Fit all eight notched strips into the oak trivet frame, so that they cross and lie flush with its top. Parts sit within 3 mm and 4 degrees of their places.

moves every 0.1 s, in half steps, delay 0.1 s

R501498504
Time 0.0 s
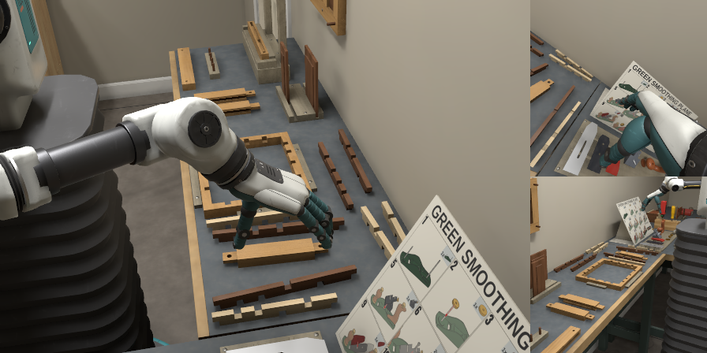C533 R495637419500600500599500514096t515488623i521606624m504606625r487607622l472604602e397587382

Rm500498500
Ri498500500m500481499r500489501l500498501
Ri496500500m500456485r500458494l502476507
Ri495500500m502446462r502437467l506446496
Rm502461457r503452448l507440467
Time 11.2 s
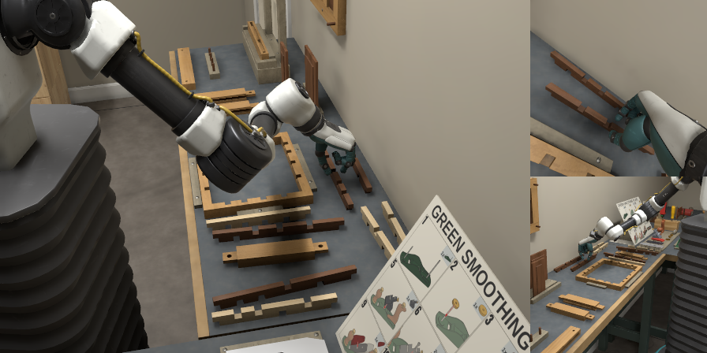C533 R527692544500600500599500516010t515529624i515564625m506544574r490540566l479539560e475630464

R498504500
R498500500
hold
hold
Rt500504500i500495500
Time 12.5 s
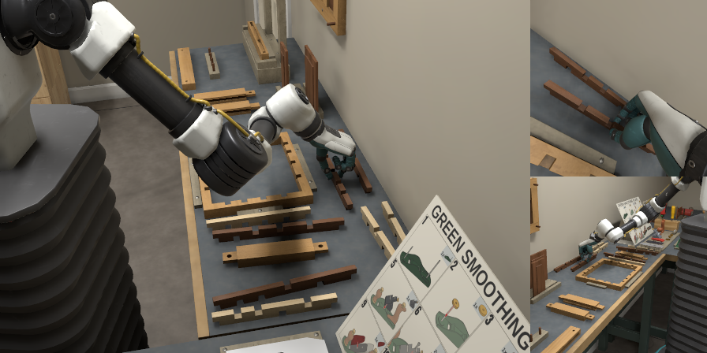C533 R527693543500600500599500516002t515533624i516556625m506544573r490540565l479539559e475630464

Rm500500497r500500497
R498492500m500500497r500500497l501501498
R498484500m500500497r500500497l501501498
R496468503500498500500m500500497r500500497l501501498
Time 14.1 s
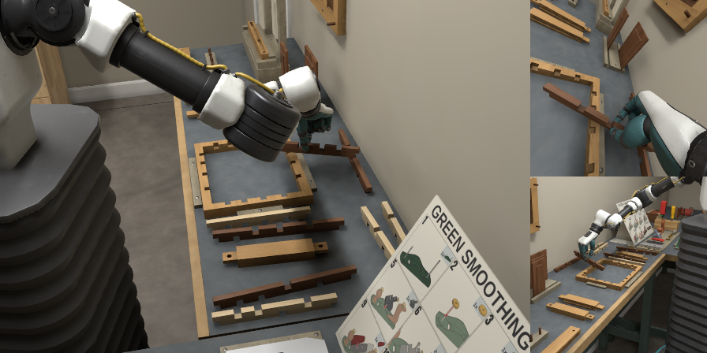C533 R510682561498600501519499598001t515535624i516556625m507545563r490543556l478541551e489611461

R464496515500432500500
R461496513500432500500
R461496509500430502500
R456496506500422502500
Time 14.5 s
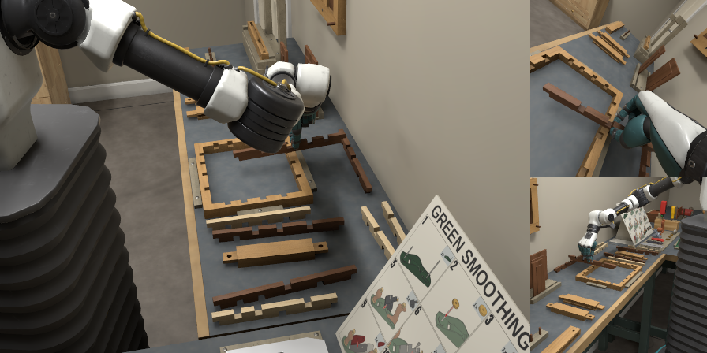C533 R503682563497600500471499596001t515535624i516556625m507545563r490543556l478541551e490612467

R452496503500414502500
R449496499500412502500
R449496495500410502500
R448498489498412502500
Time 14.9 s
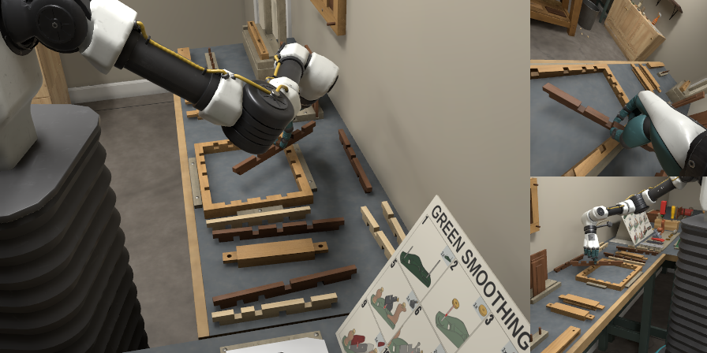C533 R493682563497600499421498561001t515535624i516556625m507545563r490543556l478541551e485620480

R449498483498414500500
R451498479498416500500
R454498476498422500500
R463504479496440501500
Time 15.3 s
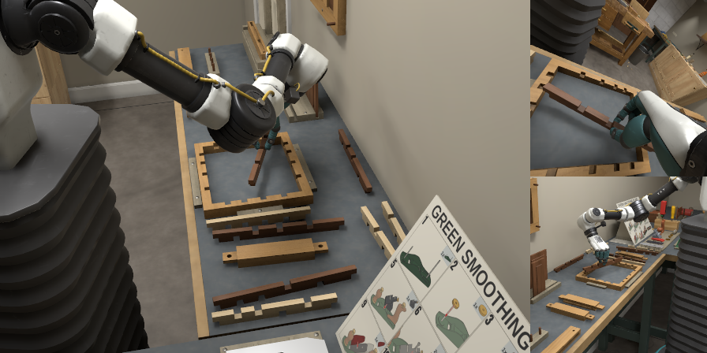C533 R484682560497600497400497507001t515535624i516556625m507545563r490543556l478541551e477627492

R473508483496458499500
R486512488498476498500
R493512493
R497508496498498498500
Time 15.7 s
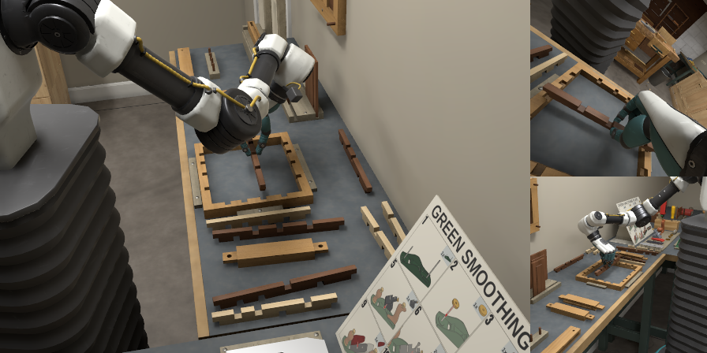C533 R480685557498600495401497487001t515535624i516556625m507545563r490543556l478541551e472631495

hold
R498496500500500500500
hold
Rl501499501
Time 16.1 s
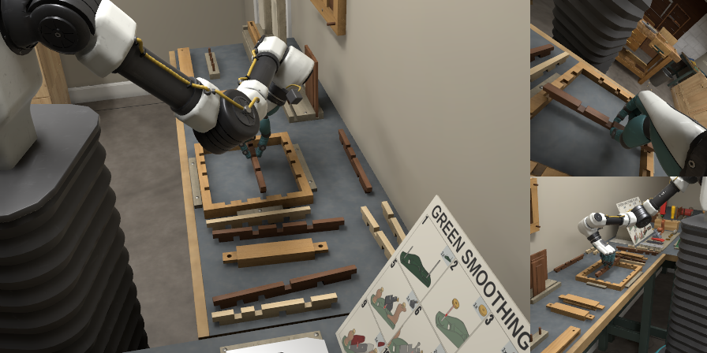C533 R480685558498600495401497486001t515535624i516556625m507545563r490543556l478541551e471631496

hold
Rl501499502
hold
Rl501499501
Rl501499501
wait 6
R497496496
hold
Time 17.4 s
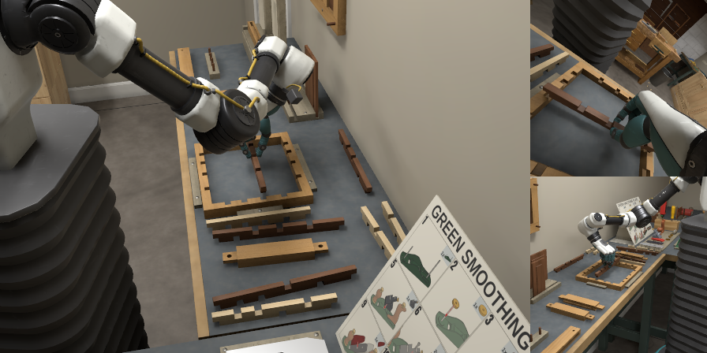C533 R480685557498600495401497486001t515535624i516556625m507545563r490543556l479539553e472631496

hold
hold
R498500498
R498502498500498502500
R496504499
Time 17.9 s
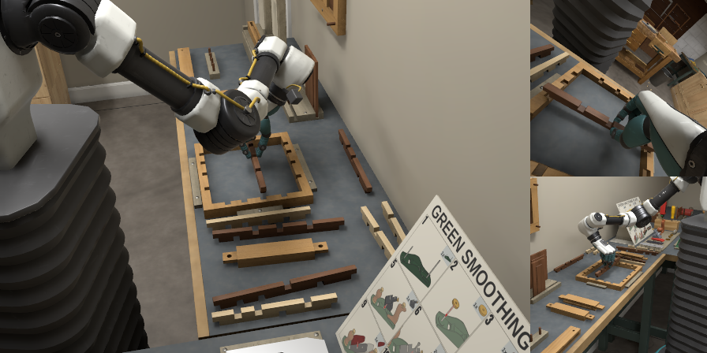C533 R480686557498600495401497486001t515535624i516556625m507545563r490543556l479539553e471631496

R496506499
R498508498
R498508498
R498506498
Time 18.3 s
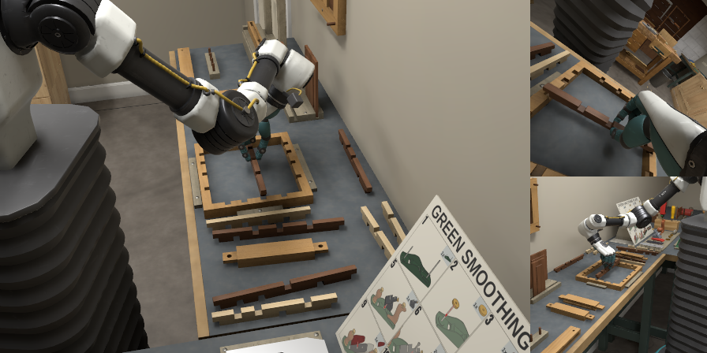C533 R480688557497600495401496486001t515535624i516556625m507545563r490543556l479539553e470631497

R498506498
R498508498
R498508500
R498508500
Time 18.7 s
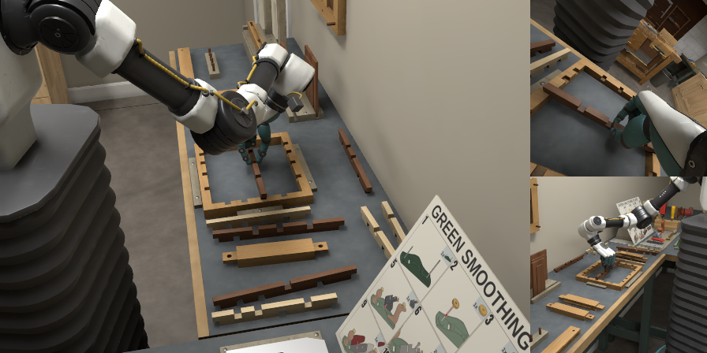C533 R480690557497600495401496486001t515535624i516556625m507545563r490543556l479539553e469632497

R498506500
R498506498
R498506498
R498508498
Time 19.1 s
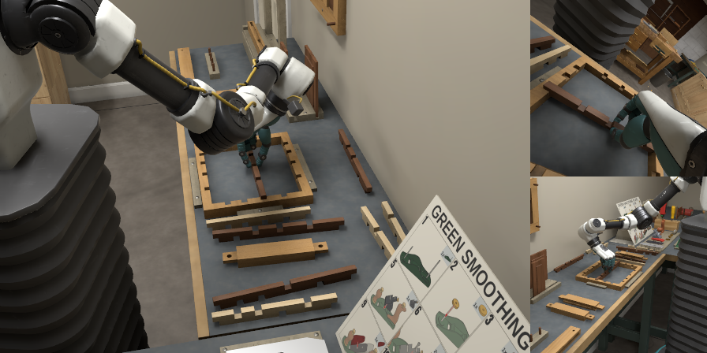C533 R480692557497600495401496486001t515535624i516556625m507545563r490543556l479539553e469632498

R498510498
R498508498
R498502498
hold
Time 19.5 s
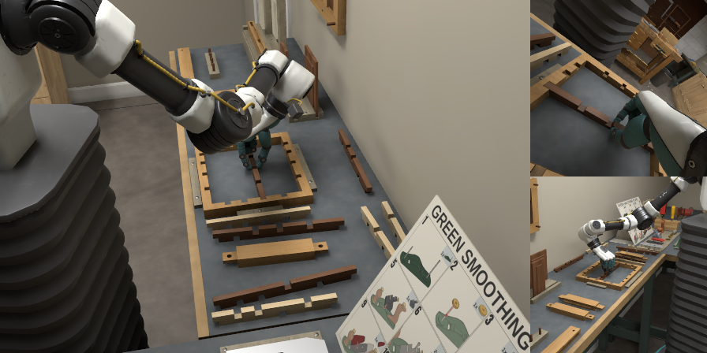C533 R480693557497600495401496486001t515535624i516557626m507545563r490543556l479539553e468633499

hold
Rt501508497i501492497l500499501
Rt500502499i500498499l500500501
Rt500499500i500501500l500501500
Rt500497500i500503500l500501500
Rt500495500i499506500m500500501r500500501
Rt500494501i499507500m500501503r500500503l501499502
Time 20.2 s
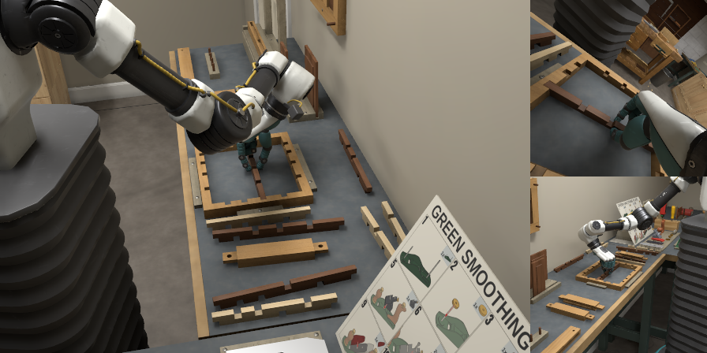C533 R480694557497600495401496486005t515532624i516559625m507545563r490543556l479540553e468633499

Rt500497501i499505500m500499506r500497506l500499504
Ri500502500m500496506r500499503
R498494498t500501500m500499506r500497504l500500503
R498484498m500500505r500498503
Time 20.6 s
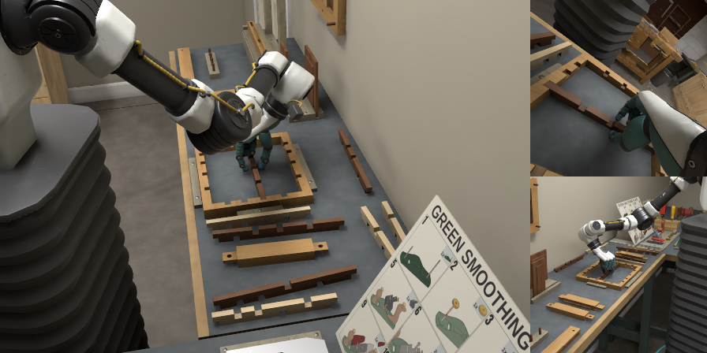C533 R480694557497600495401496486011t515528625i515565626m507543570r490541561l478538557e468633499

R500470500500502500500r500499503
R500454502500508500500r500500502l500501501
R503446504502518498500
R505458507504536497500r500501501
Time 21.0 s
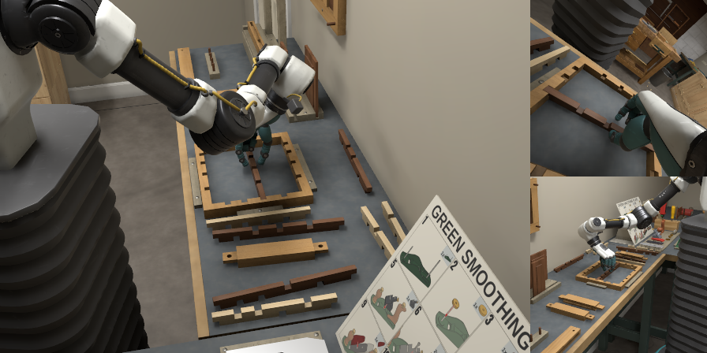C533 R480688558497600495401497489011t515529624i515565626m507543574r490539565l478539559e472631495

R508476511504550497500r500501501
R508490513504556497500
R508494513506552497500
R505496509504536497500
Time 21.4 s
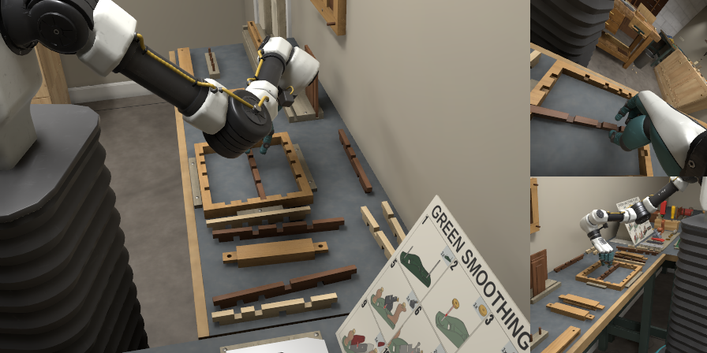C533 R482684560498600498403499523011t515529624i515565626m507543574r490540566l478539559e479627484

R501498506502520498500
R498498502502508498500
R498498500
hold
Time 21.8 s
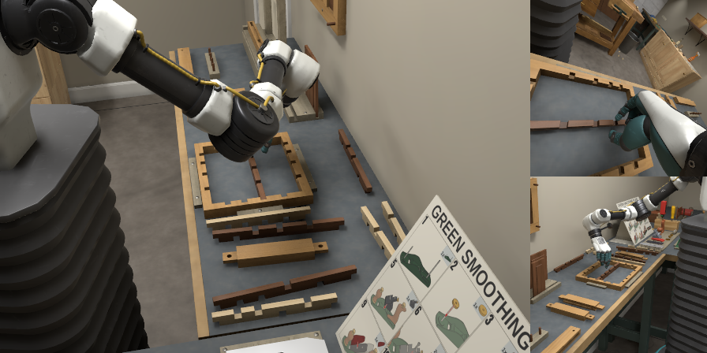C533 R483684561500600500407500536011t515529624i515565626m507543574r490540566l478539559e480626482

hold
hold
B500501495
B501502486
B501503475
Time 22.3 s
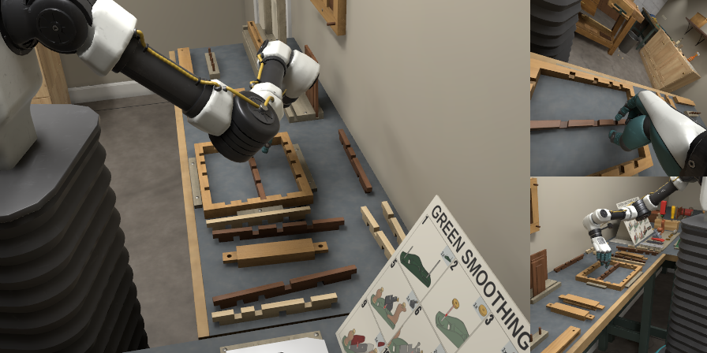C533 R484684560500600500407500537011t515529624i515565626m507543574r490540566l478539559e480626480

B501505465
B502506457
B503508448
B503508440
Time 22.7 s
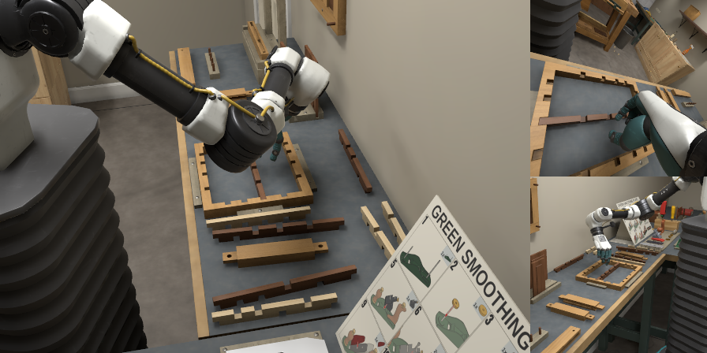C533 R490684549500600500412500547011t515529624i515565626m507543574r490540566l478539559e477626468

B503509435
B503510429
B503511423
B504511420
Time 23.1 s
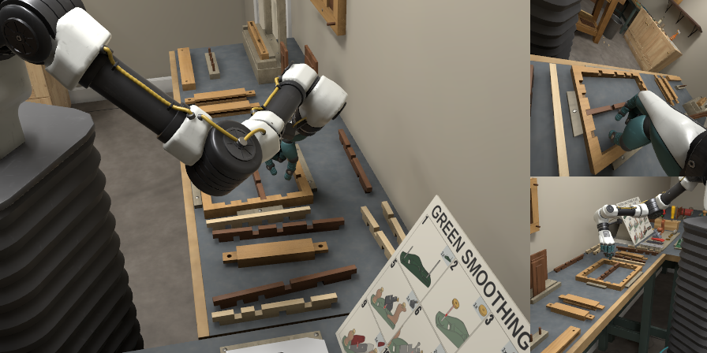C533 R498684526500600500423500564011t515529624i515565626m507543574r490540566l478539559e469626449

B504511418
B504512417
B504512418
B504511419
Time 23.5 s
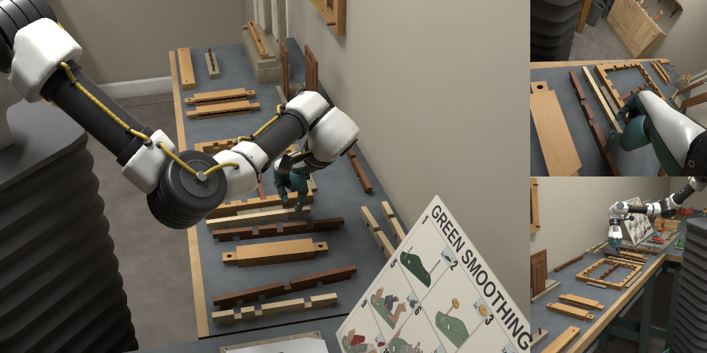C533 R501684497500600500440500580011t515529624i515565626m507543574r490540566l478539559e454626429

B504510422
B504510425
B503510429
B503509437
